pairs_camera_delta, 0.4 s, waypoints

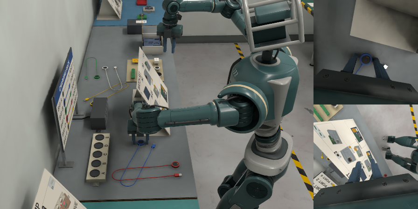R 58 -256 1742, -2 83 55, 96 16 -22, 28. L -74 169 1704, -1 75 67, 100 -2 3, 48. Base. Camera 1951, 0 -83 -56

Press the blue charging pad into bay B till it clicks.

R: position x=-1 y=+0 z=+0 rotation rx=+0.0 ry=+0.1 rz=-0.1 | L: position x=+0 y=+8 z=+6 rotation rx=+0.1 ry=+0.0 rz=+0.0 | base forward=+0 left=+0 turn_left=+0.0
